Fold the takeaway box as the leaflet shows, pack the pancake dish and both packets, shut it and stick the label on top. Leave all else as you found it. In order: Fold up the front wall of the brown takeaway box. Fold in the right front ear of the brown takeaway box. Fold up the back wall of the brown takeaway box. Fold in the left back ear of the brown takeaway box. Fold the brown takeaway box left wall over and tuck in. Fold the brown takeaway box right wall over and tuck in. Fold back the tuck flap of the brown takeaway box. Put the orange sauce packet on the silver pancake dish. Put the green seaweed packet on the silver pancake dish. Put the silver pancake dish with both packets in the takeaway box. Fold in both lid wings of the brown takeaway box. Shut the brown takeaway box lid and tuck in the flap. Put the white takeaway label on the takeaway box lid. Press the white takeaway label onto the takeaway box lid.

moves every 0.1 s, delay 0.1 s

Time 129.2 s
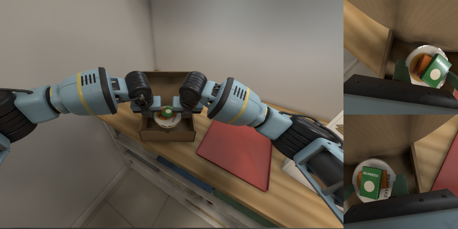C545 R515608352496594534600506496000e582570295 L478609354506594534600495497000e406550299 E500545

R495528499 L505528499
R495521499 L505521499
R496514500 L505515499500501498500
R500507499 L501507499
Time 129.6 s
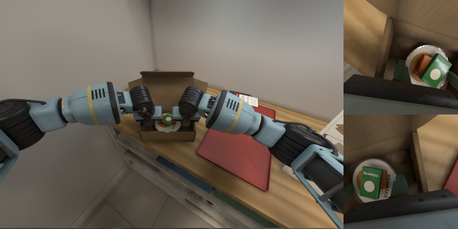C545 R515619353496594534600505496000e582575293 L478621354506594534600495497000e407557299 E500545

R504498499 L496498498
R505478496 L496478496
R503460494 L498458493
R501452492500498500500e505477506 L498450490500498500500
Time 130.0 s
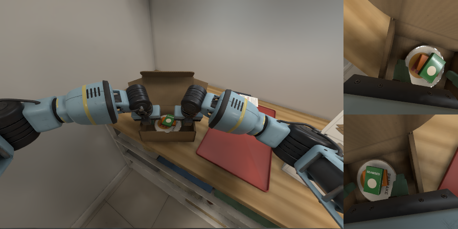C545 R517614351495594535600507496000e584575293 L477615353508594534600493497000e404556299 E500545

R502453492500496500510e506476505 L496452488498495500510
R507460495499486499509e511478502 L490461483494485500509
R512469497497475498512 L485471479490475499511
R516476499497468498500 L481479479488469498500
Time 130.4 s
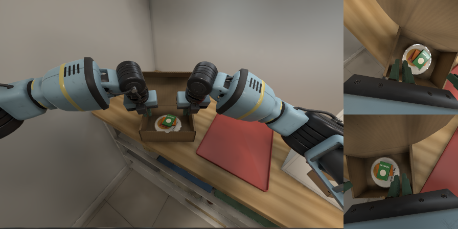C545 R519596349490594532599506512008e587566295 L474597347503595530599493513008e402546298 E500545

R517480500498465498514 L480482482488467497513
R517484500498465497500 L480483488488466496500
R517483501498465497508 L482484493488466494508
R518483500498465497500 L482484499489466492500
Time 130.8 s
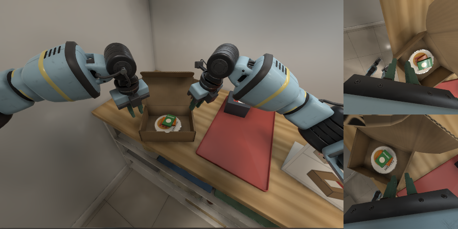C545 R526587348479596521581505559028e594560293 L465589340498599512580495560029e399542297 E500545

R519483500499465496508 L483483503491466492507
R519484500500464496500 L484483509492466491500
R519484500500464496507 L484483515493466489508e490495494
R519483501500465496500 L484483521495466488500
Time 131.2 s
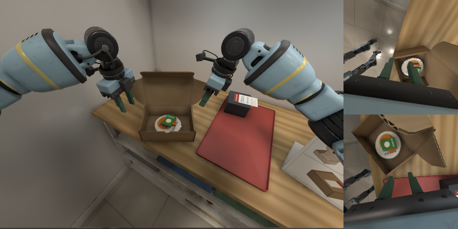C545 R534580348476597507540503592044e597555293 L458581343508600500539497592044e395541295 E500545

R517484501501467497500 L486483523497468489500
R511490500501479498500 L492490515498481493500
L497497505499494498500
L500500501
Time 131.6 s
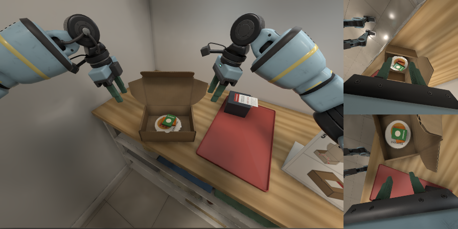C545 R540574348478598499503501600045e596550293 L453576350521598500503499600046e392540293 E500545

hold
hold
hold
R508490513e499482501 L493490513501499500500
R514481527501500500500e493472503 L487481527502499500500
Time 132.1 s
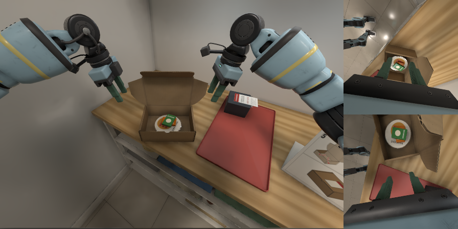C545 R540574348479598499503501600045e596550293 L453576350521598500503499600046e392540293 E500545

R511481537502500500500e481474507 L492482536502499500500
R502491539502500500500 L500492539
R493500536 L509500536501500500500
R488504529 L513505528
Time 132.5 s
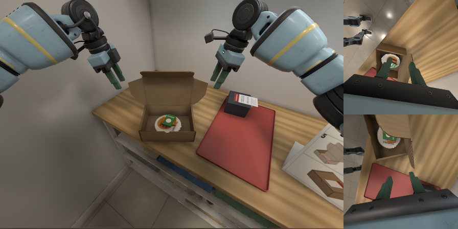C545 R544568361478598501503500600045e589540297 L451569364521598502502497600046e402535298 E500545

R490505516501501499500 L509505515
L503502505
hold
L501500500
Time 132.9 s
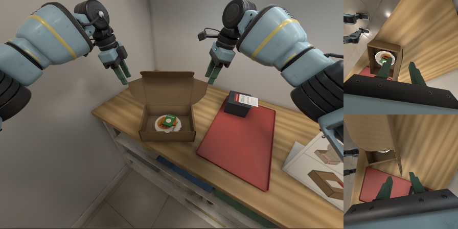C545 R541569369479598502503499600045e578538299 L454570372521598503502497600046e412535301 E500545

R500502500500500500489 L501502501500499500489
R497511501 L503511501
R494520501500500500486 L504520502500499500487
R493524501 L505524502
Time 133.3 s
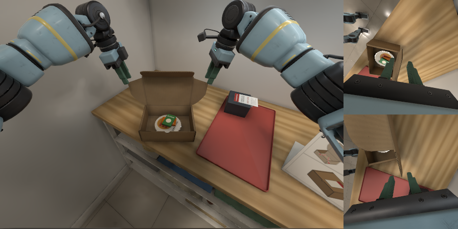C545 R540571369479598502504499600034e578539299 L455572372521598503501496600035e412535301 E500545

R494522500500500500476 L505522502500500500477
R496514500 L504514501
hold
hold
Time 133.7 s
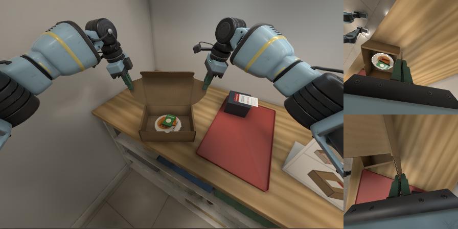C545 R538579369479598502504499600002e579544300 L457581372521598503501497600003e412540302 E500545

R499501498500502500500 L501501499501497499500
R498501492501513501500 L502501493502486499500
R496502485502525502500 L503501486502474499500
R494503481502532503500e531510491 L505502482503468498500
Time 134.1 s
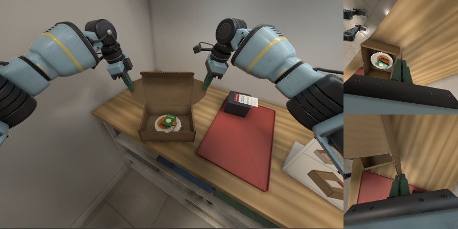C545 R538580368480598505512498599002e582545299 L457581371521598506492496600002e409540301 E500545

R492503481502533503500 L507502482503467498500
R490503482502534504500 L509502483502467497500
R488504483502534504500 L510502484502466497500
R486504484502533505500 L512503485502466497500
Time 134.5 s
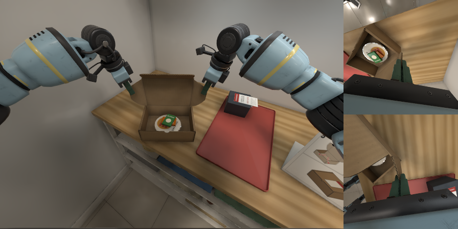C545 R536580361483597519558494581002e593549295 L459582364518596520447492584002e397542296 E500545

R485504486502533505500 L513503486502467497500
R483504488502533505500 L514503488502467496500
R482504490502533506500e491502503 L516503490502467496500e509495505
R481504492503533506500e487501505 L517503492502467495500
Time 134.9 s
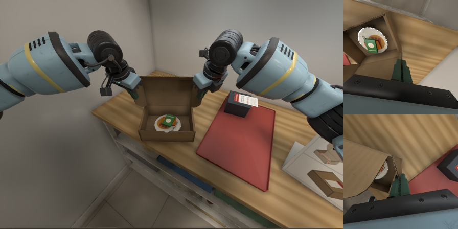C545 R530581356491595531591495542002e594552295 L463583358510594532412493548002e396541295 E500545

R481504493503531506500e484503506 L517503494502468495500
R484506492506524506500 L514505493506475495500
R488510491511517504500 L511509490511484496500
R492514489515509501500 L506513487515493498500
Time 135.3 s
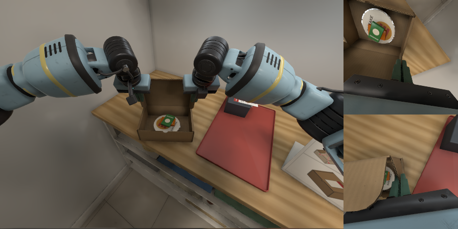C545 R524582352499591541600502499003e590553296 L469584355500592540400499503003e400541297 E500545

R495517487518503499500 L504516485517497500500
R496519487518501498500 L504518486517499501500
R496520488518501498500 L503519487517500501500
R496521490518501499500 L503520489517500501500
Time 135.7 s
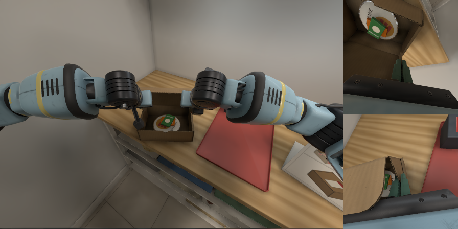C545 R523588348501576564599506491004e595560293 L470589350500576565400503496003e395546295 E500545

R497521491517500499500e501516495 L503520490516500500500
R497515494510500499500e499509498 L504514493509500500500
hold
L503503499498500501500
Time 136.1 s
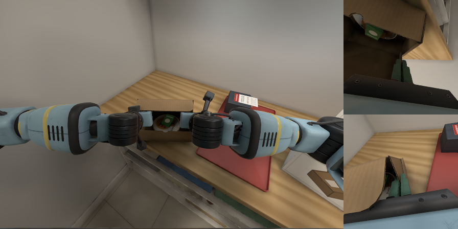C545 R522595344502557582600506493004e597566290 L470596347501557582400505497003e393554294 E500545

hold
hold
R498504500498501499522
hold
hold
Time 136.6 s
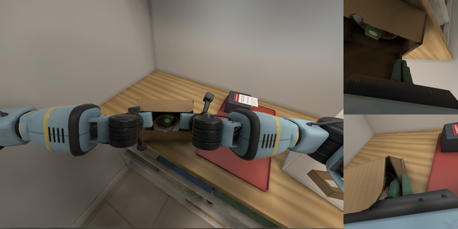C545 R522595344502557582600506493016e597566291 L470596347501557582400505497003e393554294 E500545

hold
R498502499
R498502482
R500500463498502498500
